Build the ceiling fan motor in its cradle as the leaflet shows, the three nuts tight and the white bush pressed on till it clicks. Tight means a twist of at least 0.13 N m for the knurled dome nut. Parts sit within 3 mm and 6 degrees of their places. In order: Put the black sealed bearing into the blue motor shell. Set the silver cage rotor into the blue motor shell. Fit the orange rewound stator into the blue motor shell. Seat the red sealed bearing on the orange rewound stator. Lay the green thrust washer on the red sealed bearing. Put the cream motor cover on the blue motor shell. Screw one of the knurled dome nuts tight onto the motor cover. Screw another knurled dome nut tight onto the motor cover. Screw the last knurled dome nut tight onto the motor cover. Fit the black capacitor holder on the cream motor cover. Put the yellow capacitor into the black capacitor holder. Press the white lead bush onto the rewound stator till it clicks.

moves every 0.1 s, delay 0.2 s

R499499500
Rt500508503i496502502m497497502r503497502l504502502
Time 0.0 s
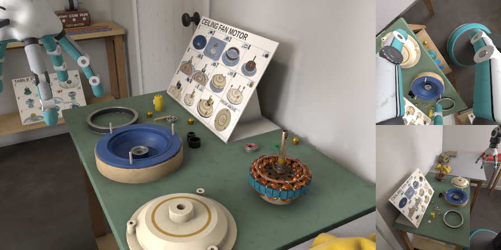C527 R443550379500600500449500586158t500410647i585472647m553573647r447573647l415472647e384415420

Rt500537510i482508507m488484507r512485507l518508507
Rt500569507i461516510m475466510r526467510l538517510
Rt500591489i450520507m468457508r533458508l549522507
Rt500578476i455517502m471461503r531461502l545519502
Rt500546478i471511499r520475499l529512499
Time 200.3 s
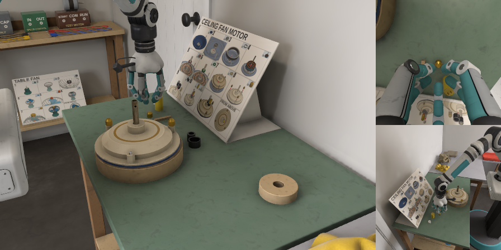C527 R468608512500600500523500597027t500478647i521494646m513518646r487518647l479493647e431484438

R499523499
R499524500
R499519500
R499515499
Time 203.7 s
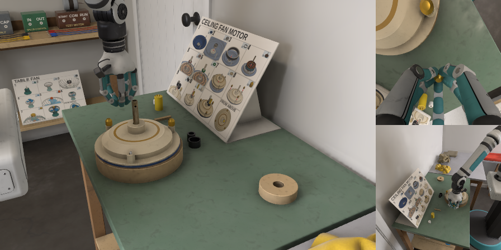C527 R448600488501600501457500590012t500486647i514496646m509512646r492511647l486496647e419466420

R494482441499464500500
R501485439499464500500
R508489440498464500500
R518495447498464500500
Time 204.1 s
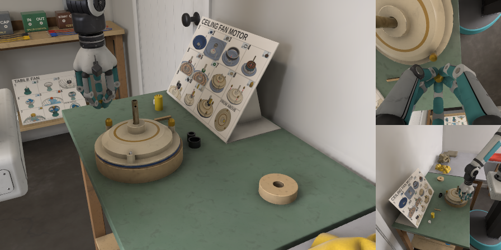C527 R442591464501600501417500555012t500486647i514496646m509512646r492511647l486496647e410457398

R526500454499466500500i489502494m493493495
R533505460499468500500
R539509464498468500500
R538510470498472499500
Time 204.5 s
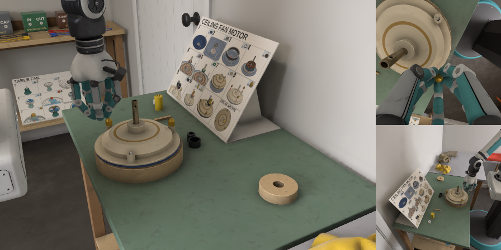C527 R448588444501600501401501511012t500486647i514496646m509512646r492511647l486496647e404455383

R531508477499478499500
R520505485500486499500
R510502493
hold
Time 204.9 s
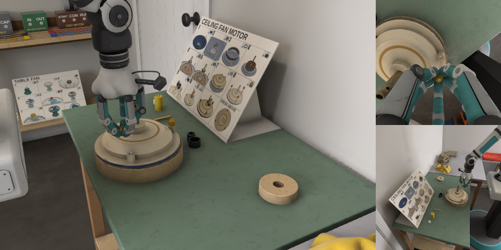C527 R464592429500600500407500464012t500486647i514495646m509512646r492511647l486496647e410455386

hold
hold
R501509499
R501518499499499500500
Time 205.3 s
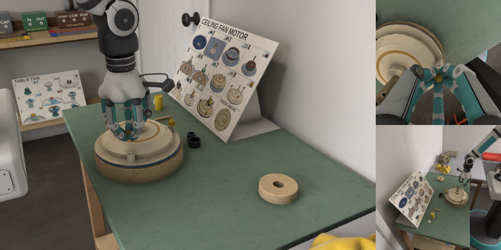C527 R467593427501600500409501459012t500486647i514495646m509512646r492511647l486496647e411455386

R501518499
R501513499
R500507498
hold
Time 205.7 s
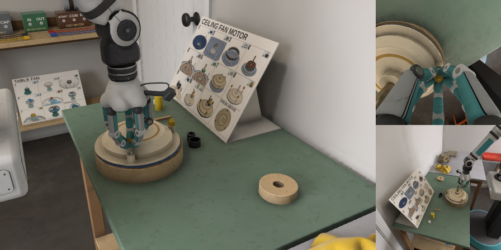C527 R467599427501600499409500459012t500486647i514495646m509512646r492511647l486496647e416456390

hold
hold
R500501499501500499500
R500503500502500499500
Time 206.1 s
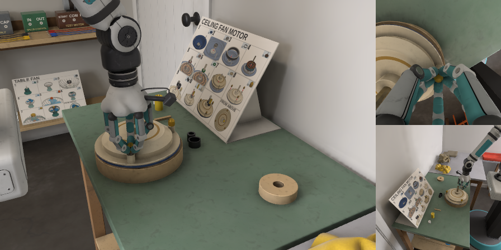C527 R467601427501600499409500459012t500486647i514495646m509512646r492511647l486496647e417457391

R499503499
R500502499501503500500
R500500499500521500500
R500500499500540500500
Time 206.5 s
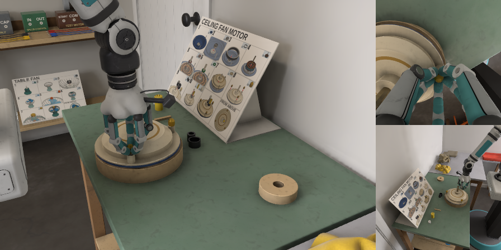C527 R467602427502600501409502459012t500487647i514495646m509512646r491511647l487495646e418457391

R500501499500549501500
R500500499500550501500
R500500499500551500500
R500501499500552500500
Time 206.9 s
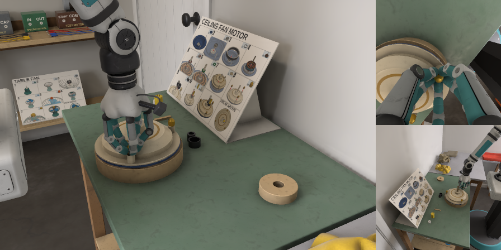C527 R467602427501600500400501507012t500487647i514495646m509512646r492511647l487495646e418457392

R500500499500552500500
R500500499501553501500
R500500499501553501500
R500500499500553501500i490504494m492493494r508490493
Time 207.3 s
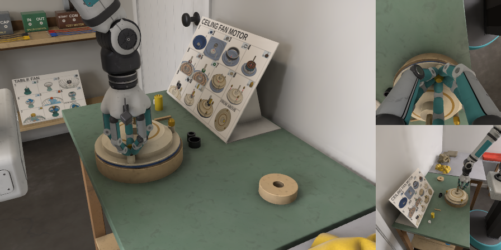C527 R467602427501600499434501575012t500487647i514495646m509512646r492511647l487495646e418457392

R500500499500552500500
R500500499500552500500
R500500500500553501500
R500500500501553501500
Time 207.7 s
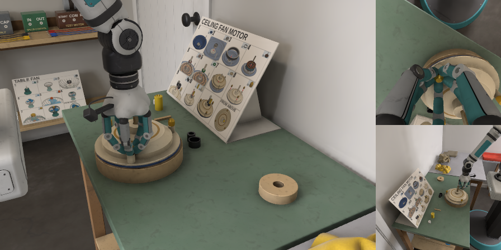C527 R467602427500600499508501600012t500487647i514495646m509512646r492511647l487495646e419457392

R500500500501553500500
R500500500500553500500
R500500500500552500500
R500500500501552500500
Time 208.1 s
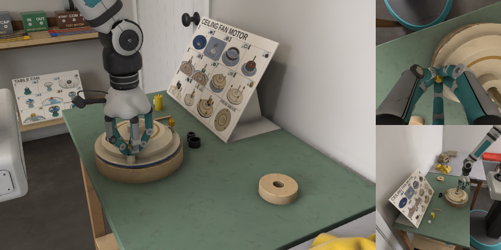C527 R467602427499600501577501564012t500487647i514495646m509512646r492511647l487495646e419457392

R500500500501553500500i490505494m492493495l510504494
R500500500500553501500
R500500500500552501500
R500500500501552500500
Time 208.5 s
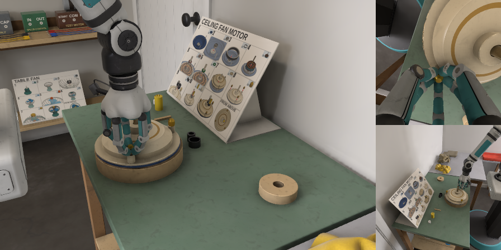C527 R467602427499600501599501489012t500487647i514495646m509512646r492511647l487495646e419457391

R500500500501551500500
R501500500500550500500
R501500500500550500500
R501500500501550500500
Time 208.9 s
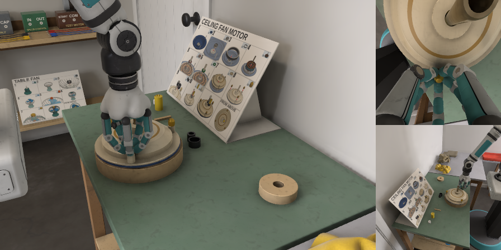C527 R467602427500600502570502428012t500487647i514496646m509513646r491512647l487496646e419457391

R501500499501550500500
R500500499500551500500
R500500499500551500500
R500499499500547500500l509504495
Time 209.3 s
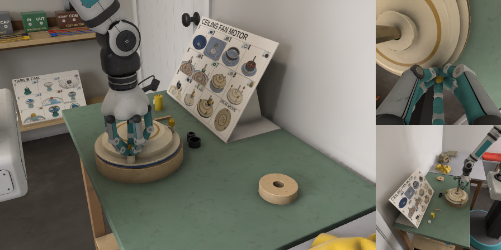C527 R467602427501600502492502400012t500487647i514496646m509513646r491512647l487496646e418457391

R500498499501529500500
R500497499
R500496499500501500500
R500496499
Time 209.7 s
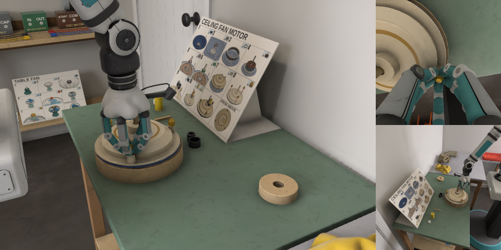C527 R467602427502600501435502424012t500487647i514496646m509513647r492512647l487496646e418457391

R500496499
hold
Ri491503495m492491494l509505495
hold
Rt500506497i493503496m494493495r506491494l507503496
Rt500502499i498501499m498498499r502497499l503501499
Rt500499500i501500500m500501500r500501500l500499500
Rl499499500
